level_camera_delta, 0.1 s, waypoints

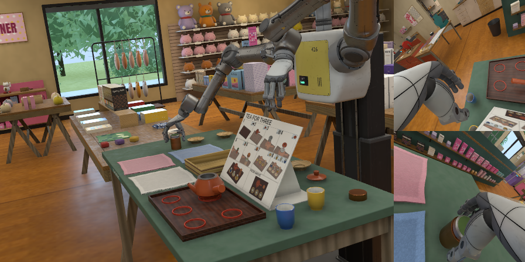R -183 538 2283, 0 100 0, -96 0 28, 83, tips 11 1 134, 25 101 136, 7 101 135, -12 102 131. L 231 239 1352, 0 100 -1, 51 1 86, 44, tips 14 -20 134, 26 -81 135, 7 -81 135, -11 -43 72. Base. Camera 593, -2 21 98, 99 11 0

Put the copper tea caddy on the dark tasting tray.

R500498500500500500501t500500501i500500500m500500500r500500500 L499501500500500500501t500500500i500500500m500499500r500500499 B501500500
